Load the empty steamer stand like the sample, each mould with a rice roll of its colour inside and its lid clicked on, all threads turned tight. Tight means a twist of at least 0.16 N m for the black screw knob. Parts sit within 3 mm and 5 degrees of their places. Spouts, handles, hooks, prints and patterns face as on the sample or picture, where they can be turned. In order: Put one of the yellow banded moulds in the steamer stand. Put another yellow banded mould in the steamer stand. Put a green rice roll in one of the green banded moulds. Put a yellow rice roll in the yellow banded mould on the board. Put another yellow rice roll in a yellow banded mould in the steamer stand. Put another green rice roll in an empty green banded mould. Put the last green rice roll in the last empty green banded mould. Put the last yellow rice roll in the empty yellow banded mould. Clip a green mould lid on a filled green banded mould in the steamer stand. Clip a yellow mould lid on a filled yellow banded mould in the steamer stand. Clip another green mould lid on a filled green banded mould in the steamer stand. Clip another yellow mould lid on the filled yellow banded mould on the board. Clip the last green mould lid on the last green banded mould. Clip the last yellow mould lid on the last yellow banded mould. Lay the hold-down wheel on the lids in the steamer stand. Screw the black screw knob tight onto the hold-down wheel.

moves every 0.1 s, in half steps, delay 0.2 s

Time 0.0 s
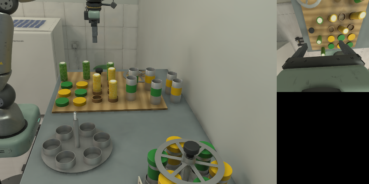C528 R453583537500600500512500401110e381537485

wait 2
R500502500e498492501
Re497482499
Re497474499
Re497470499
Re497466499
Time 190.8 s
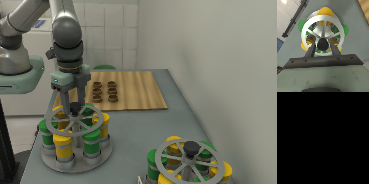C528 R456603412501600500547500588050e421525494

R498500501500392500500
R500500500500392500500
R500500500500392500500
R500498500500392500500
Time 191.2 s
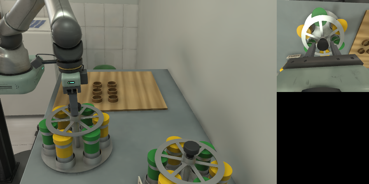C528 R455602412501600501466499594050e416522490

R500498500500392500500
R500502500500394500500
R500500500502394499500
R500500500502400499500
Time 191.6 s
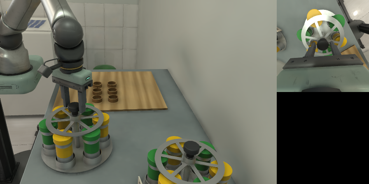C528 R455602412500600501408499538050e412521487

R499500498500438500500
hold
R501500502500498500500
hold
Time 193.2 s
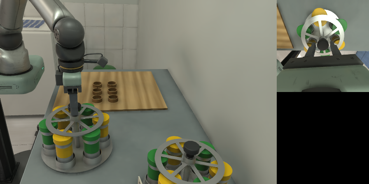C528 R455602412499600499522499403050e400518478

R502500499500392500500
R500500500500392500500
R500500500500392500500
R500500500500394500500
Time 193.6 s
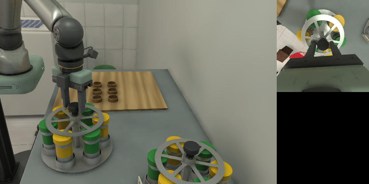C528 R455602412500600498587499451050e395518475

R500500500500396500500
R500500500500412500500
R500500500500434500500
R502500499502464499500
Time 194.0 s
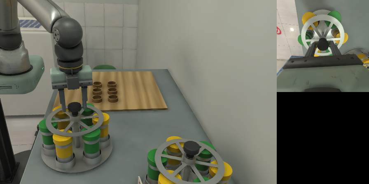C528 R455602412501600499592500540050e391518471

R500500500502488499500
hold
R501500502500500500460
R500500500500502500460
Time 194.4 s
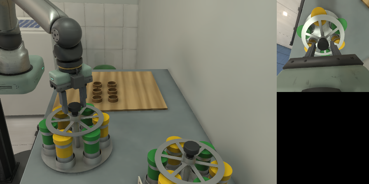C528 R456602411501600500575499567050e389519469

R500500500500502500461
hold
hold
hold
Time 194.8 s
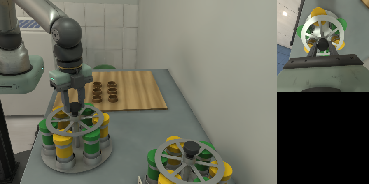C528 R456602412501600500575499567038e389519469

R500500500500526500500
R500502500500556500500
R500502500500582500500
R500502500500600500500
R499502498500606500500
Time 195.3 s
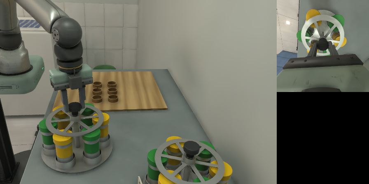C528 R456602412501600499587499550038e390519470

R499502498500606500500
R499502498500606500500
R499502498500608500500
R497502499498608501500
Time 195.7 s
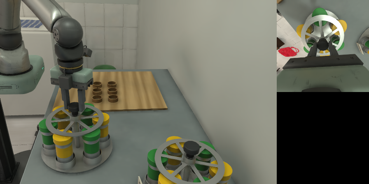C528 R456602412500600499593499463038e395518474

R498502501500608500500
R498502501501608502500
R498502501501608502500
R498502501500608500500
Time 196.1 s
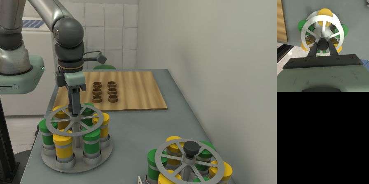C528 R456602412499600499535499406038e399517478

R498502501501600502500
R498500501501562502500
hold
hold
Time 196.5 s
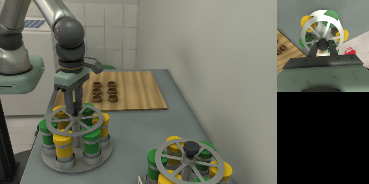C528 R456603412498600500461499408038e404518481

R498500501500500500500
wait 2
R498500501501546502500
R498500501501592502500
R498500501500606500500
